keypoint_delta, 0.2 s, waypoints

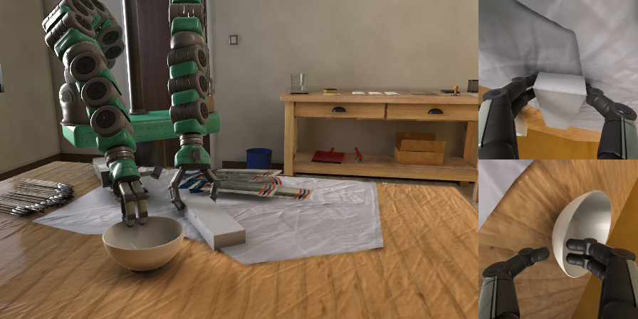R -211 331 750, 30 77 -57, 36 -64 -68, 22, tips 0 -21 129, 12 19 131, -12 19 131. L -114 357 965, 8 90 -43, 91 11 39, 66, tips 0 45 145, 12 -38 147, -12 -39 147. Camera 1080, 0 24 97, 100 1 0

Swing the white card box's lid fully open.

R500485505498504504502496496t500497500i500504500m500504500 L501500499487498497512501506t500486499i500511499m500511499
